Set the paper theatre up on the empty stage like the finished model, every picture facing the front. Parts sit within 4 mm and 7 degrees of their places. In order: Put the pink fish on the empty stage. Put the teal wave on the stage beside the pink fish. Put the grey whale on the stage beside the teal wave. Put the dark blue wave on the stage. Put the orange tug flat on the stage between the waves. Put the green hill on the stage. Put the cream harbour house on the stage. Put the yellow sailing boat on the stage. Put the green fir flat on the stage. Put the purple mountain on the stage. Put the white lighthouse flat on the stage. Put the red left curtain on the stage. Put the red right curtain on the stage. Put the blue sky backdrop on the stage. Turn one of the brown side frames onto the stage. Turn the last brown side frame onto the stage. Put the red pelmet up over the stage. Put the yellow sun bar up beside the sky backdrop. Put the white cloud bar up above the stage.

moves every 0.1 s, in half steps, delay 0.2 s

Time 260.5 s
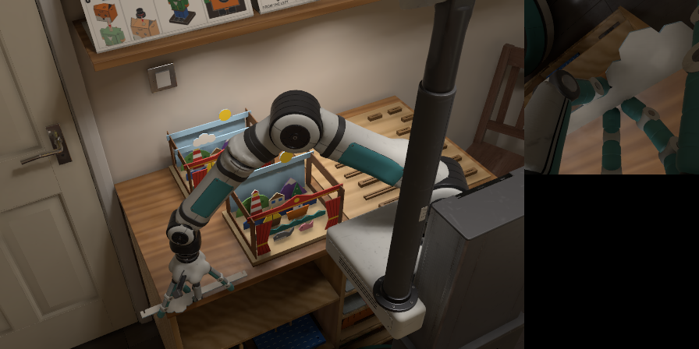C541 R443799470498600499457500590019t500483647i600468640m511514646r490514646l405469643e512658467

R502508499
R504506499
R504504501
R502502499
R502500499
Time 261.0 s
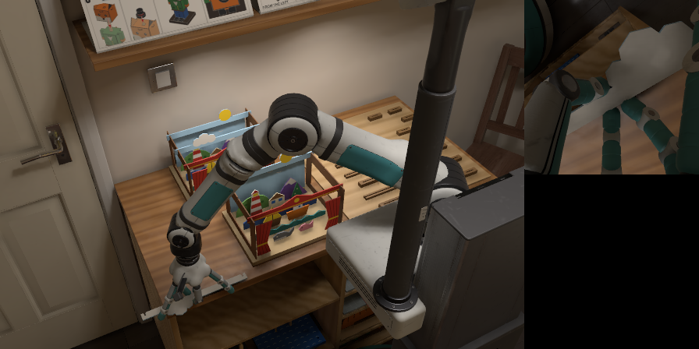C541 R443801470498600499457500590019t500483647i600468640m511514646r490514646l405469643e511660467

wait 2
Rt500507496m500495497r501496498
Rt500502499m500498499r500499499
Rt500499500m500501500r499500500
Rm500501500r499501500
Rm501501500
